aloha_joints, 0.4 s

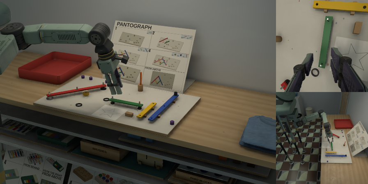R joints -23 100 82 109 93 84 -2, 680 -293 100, 26 -17 -95, -96 -11 -25, 37. Torso joints 574. Base. Camera -768 -976 753, 85 35 -39, 38 -92 0
[-0.401, 1.739, 1.424, 1.907, 1.621, 1.462, -0.043, 0.31, 0.574, 0.000, 0.000, 0.000]

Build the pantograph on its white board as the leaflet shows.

[-0.323, 1.743, 1.441, 1.866, 1.648, 1.436, 0.029, 0.31, 0.574, 0.000, 0.000, 0.000]
